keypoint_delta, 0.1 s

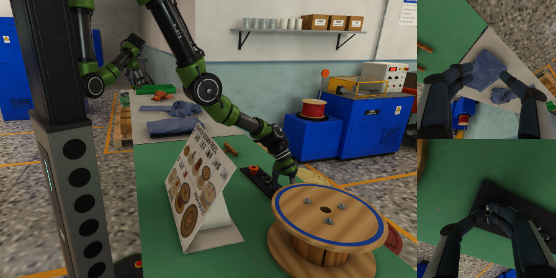R 297 560 880, 0 100 0, -77 0 63, 5, tips 0 -11 146, 12 11 147, -12 11 147. L -392 229 1415, 5 97 25, -80 -11 58, 46, tips 0 32 146, 12 -31 146, -12 -31 146. Base. Camera 1385, 0 36 93, 100 -1 0

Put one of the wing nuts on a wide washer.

R500500500497501503504501497t500507497i500493497m500493497 L500500500496499503504500497i500500500m500500500 B500500500
